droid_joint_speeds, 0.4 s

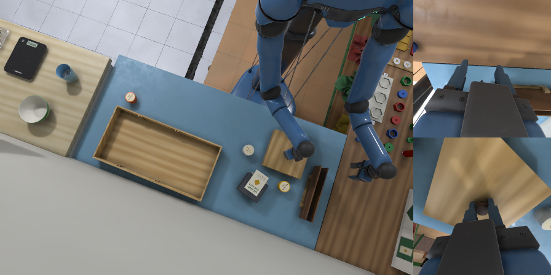R joints -28 22 86 0 -108 1, 510 12 64, 0 0 -100, 46 -89 0, 27. L joints 14 29 80 0 -108 52, 584 345 87, 0 0 -100, 91 -41 0, 60. Torso joints 731. Base. Camera 647 -421 1371, -15 -1 -99, -6 100 0

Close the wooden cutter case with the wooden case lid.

[0.00, 0.00, 0.00, -0.01, 0.00, 0.00, 0.45, 0.00, 0.00, 0.00, 0.00, 0.00, 0.00, 0.36, 0.000, 0.000, 0.000, 0.000]
